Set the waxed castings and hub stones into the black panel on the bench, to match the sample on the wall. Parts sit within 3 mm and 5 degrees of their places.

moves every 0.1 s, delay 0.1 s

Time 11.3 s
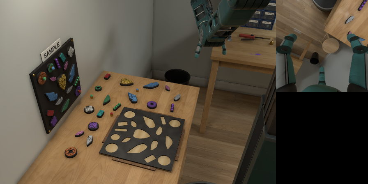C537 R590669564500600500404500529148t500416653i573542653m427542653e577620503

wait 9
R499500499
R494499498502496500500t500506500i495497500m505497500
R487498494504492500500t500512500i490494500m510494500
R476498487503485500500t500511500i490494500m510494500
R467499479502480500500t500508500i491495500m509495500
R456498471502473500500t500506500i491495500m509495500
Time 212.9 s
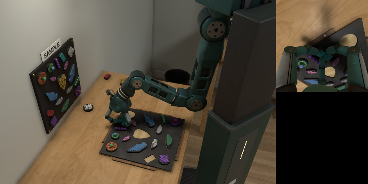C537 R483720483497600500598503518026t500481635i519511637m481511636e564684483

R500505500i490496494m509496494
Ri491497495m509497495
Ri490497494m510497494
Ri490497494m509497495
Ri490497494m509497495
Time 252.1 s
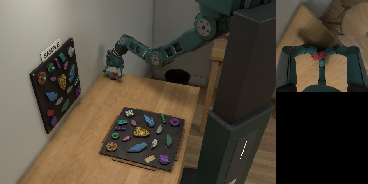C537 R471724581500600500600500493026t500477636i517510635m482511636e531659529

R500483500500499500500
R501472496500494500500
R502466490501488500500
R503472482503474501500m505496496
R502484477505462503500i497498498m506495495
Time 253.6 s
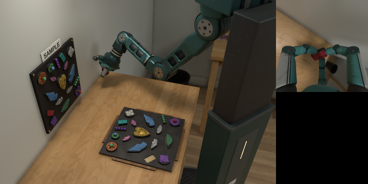C537 R456704569454578543525465590026t500477636i516509636m482511636e534669516

R492498454525462491500i497497498m507493494
R495499448524462490500i497497498m507493494
R498499443523462489500i497497498m507493494
R499499440523461489500i497497498m507493494
R501500437522461490500i497497498m507493494
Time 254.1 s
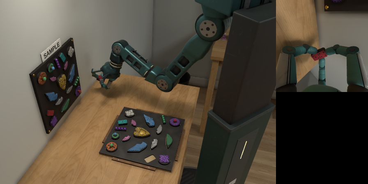C537 R452703545436567537463430561026t500477636i516509635m482511636e536675503

R502500435521461491500i497497498m507492494
R504500434520462493500i497497498m507492494
R505500434520462494500i498497498m507492494
R506500434519463496500t500506497i498497499m507492494
R507500433518464498500i498497499m507492494
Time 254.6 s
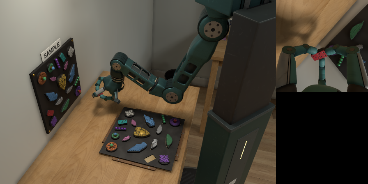C537 R454703511427567515432427494026t500477636i516509635m482511636e542680489

R510501434517464499500i498497499m507492494
R512501434517464500500t500504497i501499500m505494496
R514500436517465501500i500498500m505494496
R517500436516465501500i500499500m505494496
R520500438515465501500i500498500m505494496
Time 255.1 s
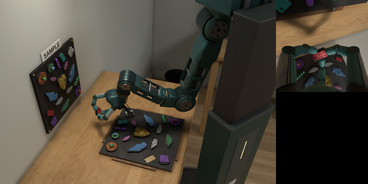C537 R459703476427567489455440434026t500477636i517510636m482511636e552683480

R524501438516464501500i500498500m505494496
R528501441516463502500i500498500m505494496
R533501444517463500500i500498500m505494496
R540502453519463495500i499498499m505494495
R546504464522464490500i499498499m505494496
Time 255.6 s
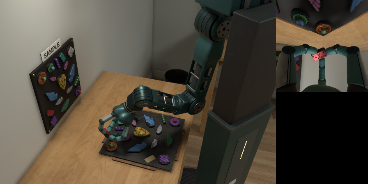C537 R473703445440573466509464407026t500477636i517510636m482511636e561684478

R552507479524465487500t500505497i499497498m506494495
R554508490526466485500t500506497i498497498m507493495
R553508497526465484500i498496499m507493495
R548508498524464485500i498497499m507493494
R541509498521465487500i498497499m507492494
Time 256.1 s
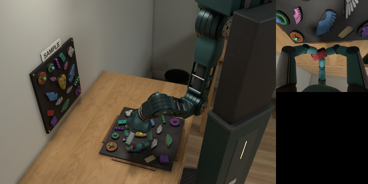C537 R500707435478595478561495421026t500477636i516509636m482511636e563684476

R533510498517468490500i499497498m507492494
R522515498511475493500t500504497i501498500m505494496
R514520498506482495500i501498500m505494496
R507519498503491497500i501498500m505494496
R502512499i500498500m505494496
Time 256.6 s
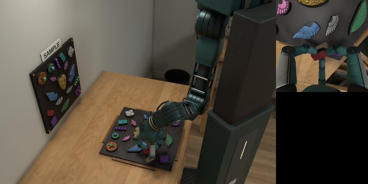C537 R516714434499600499591500459026t500477636i517510636m482511636e566684477

R500506500i500498500m505494496
R500502500499500500500i500498500m505494496
Ri500498500m505494496
Rt500504498i500498499m505495496
Ri500497499m505495496
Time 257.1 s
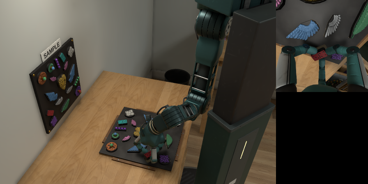C537 R517718434500600500593500462026t500477635i517510636m482511636e567684479

Ri500497499m505495496
Ri500498500m505495496
Ri500498500m505495496
Ri500497500m505495496
Ri500497499m505495496
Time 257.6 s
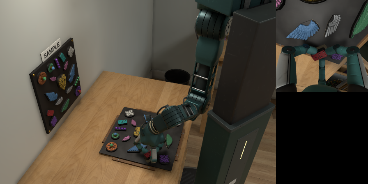C537 R517718434500600499593500462026t500477636i517510636m482511636e567684479

R500501500501500500500i500497499m505495496
R501504500501502500500i500497499m505495496
R503507501501503499500i501497500m505495496
R503509501501503499500i501497500m505495496
R501508500i501497500m505495496
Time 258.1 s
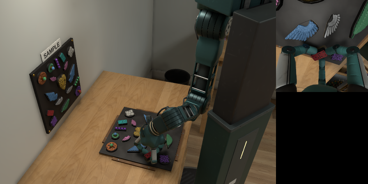C537 R517719434501600501592500460026t500477636i517510636m482511636e567684479

R500506500i500497499m505495496
R500505500i500497499m505495496
Ri500497499m505495496
Ri501497499m505495496
Ri501497500m505495496
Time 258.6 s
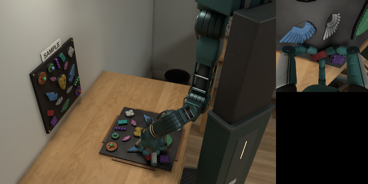C537 R518722434501600501591500459026t500477636i517510636m482511636e567684479

Ri501497500m505495496
Rt500503499i500498500m504496498
R500500500t500501499i500499499m501499499
R500501500t500499500m499500500
Rt500498500i501501500m499501500
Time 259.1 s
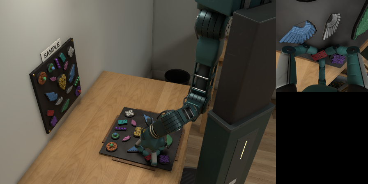C537 R518722434501600501591500459026t500477636i517510636m482511636e568684479

R500498500t500497500i502501500m498501500
R500491500t500497500i503502500m497502500
R499484501t500495500i507504500m494503500
R493476506500501500500t500492504i511506504m490506504
R484471512500502500500t500489510i514508512m487507511
